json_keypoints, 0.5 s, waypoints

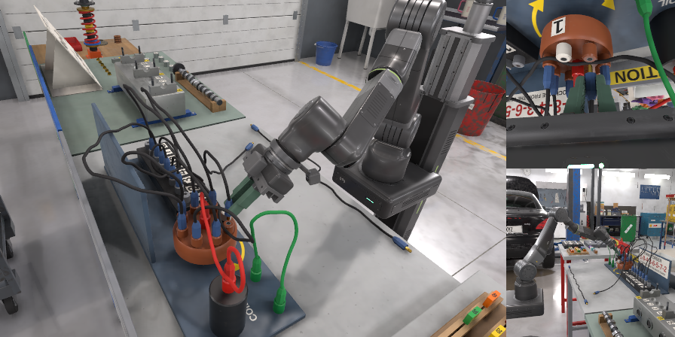R 760 143 151, 64 -18 -75, 25 97 -2, 14. Base. Camera 1021 575 590, -47 -68 -57, -84 53 6
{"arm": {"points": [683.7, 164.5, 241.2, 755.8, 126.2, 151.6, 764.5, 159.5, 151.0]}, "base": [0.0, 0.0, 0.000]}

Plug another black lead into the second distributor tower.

{"arm": {"points": [683.1, 165.2, 231.2, 757.7, 133.6, 142.0, 762.8, 153.4, 141.7]}, "base": [0.0, -0.1, 0.000]}
